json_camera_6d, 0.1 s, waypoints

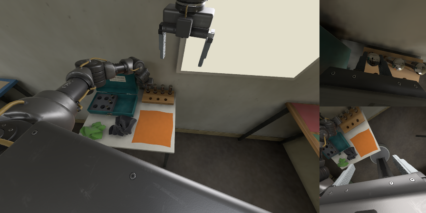R 66 -151 359, 0 57 82, 94 28 -20, 110. L -98 -157 911, 4 18 98, 100 8 -6, 31. Base. Head 20 55. Camera 741, 0 -57 -82
{"right": {"position": [0.066, -0.151, 0.359], "rotation": [0.341, -0.770, 0.540, 0.940, 0.279, -0.196], "gripper": 0.110}, "left": {"position": [-0.098, -0.157, 0.911], "rotation": [0.087, -0.981, 0.173, 0.995, 0.078, -0.057], "gripper": 0.031}, "base": [0.000, 0.000, 0.000], "head": [0.348, 0.959]}

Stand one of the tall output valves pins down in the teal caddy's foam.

{"right": {"position": [0.067, -0.151, 0.359], "rotation": [0.341, -0.770, 0.540, 0.940, 0.279, -0.196], "gripper": 0.110}, "left": {"position": [-0.097, -0.168, 0.897], "rotation": [0.086, -0.981, 0.173, 0.995, 0.077, -0.057], "gripper": 0.029}, "base": [0.000, 0.000, -0.001], "head": [0.350, 0.958]}
